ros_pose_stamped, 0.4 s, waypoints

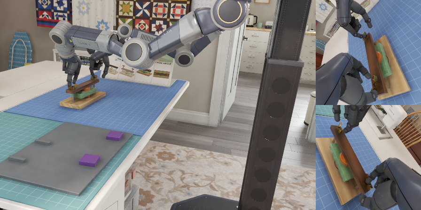R 647 -91 104, 3 1 -100, 84 54 3, 15, tips 15 26 124, 15 68 125, 7 43 74, -10 40 66, -22 39 59. L 671 96 112, 16 2 -99, -16 99 0, 15, tips 14 -25 124, 15 -68 126, 6 -43 74, -10 -40 66, -21 -39 60. Base. Camera 31 1125 435, 24 -91 -32, -96 -28 6
right_pose: {position: {x: 0.6472, y: -0.0909, z: 0.1045}, orientation: {x: 0.478, y: 0.878, z: 0.013, w: 0.009}}
right_gripper: {position: 0.0151}
right_thumb: {thumb_x: 0.0148, thumb_y: 0.0256, thumb_z: 0.1241}
right_index: {index_x: 0.0152, index_y: 0.0683, index_z: 0.1250}
right_middle: {middle_x: 0.0067, middle_y: 0.0432, middle_z: 0.0740}
right_ring: {ring_x: -0.0098, ring_y: 0.0399, ring_z: 0.0659}
right_little: {little_x: -0.0217, little_y: 0.0388, little_z: 0.0591}
left_pose: {position: {x: 0.6713, y: 0.0961, z: 0.1121}, orientation: {x: -0.081, y: 0.994, z: 0.004, w: 0.079}}
left_gripper: {position: 0.0154}
left_thumb: {thumb_x: 0.0144, thumb_y: -0.0250, thumb_z: 0.1242}
left_index: {index_x: 0.0149, index_y: -0.0677, index_z: 0.1257}
left_middle: {middle_x: 0.0065, middle_y: -0.0431, middle_z: 0.0738}
left_ring: {ring_x: -0.0097, ring_y: -0.0398, ring_z: 0.0658}
left_little: {little_x: -0.0209, little_y: -0.0387, little_z: 0.0596}
base: {forward: 0.0000, left: 0.0000, turn_left: 0.000}

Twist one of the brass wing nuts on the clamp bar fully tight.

right_pose: {position: {x: 0.6448, y: -0.0902, z: 0.0895}, orientation: {x: 0.477, y: 0.879, z: -0.001, w: 0.000}}
right_gripper: {position: 0.0221}
right_thumb: {thumb_x: 0.0146, thumb_y: 0.0258, thumb_z: 0.1241}
right_index: {index_x: 0.0148, index_y: 0.0820, index_z: 0.1266}
right_middle: {middle_x: 0.0066, middle_y: 0.0432, middle_z: 0.0734}
right_ring: {ring_x: -0.0098, ring_y: 0.0399, ring_z: 0.0660}
right_little: {little_x: -0.0215, little_y: 0.0388, little_z: 0.0591}
left_pose: {position: {x: 0.6673, y: 0.1027, z: 0.1185}, orientation: {x: -0.190, y: 0.981, z: 0.004, w: 0.043}}
left_gripper: {position: 0.0151}
left_thumb: {thumb_x: 0.0145, thumb_y: -0.0251, thumb_z: 0.1242}
left_index: {index_x: 0.0148, index_y: -0.0678, index_z: 0.1257}
left_middle: {middle_x: 0.0064, middle_y: -0.0431, middle_z: 0.0738}
left_ring: {ring_x: -0.0098, ring_y: -0.0399, ring_z: 0.0654}
left_little: {little_x: -0.0207, little_y: -0.0386, little_z: 0.0595}
base: {forward: -0.0001, left: 0.0001, turn_left: 0.000}
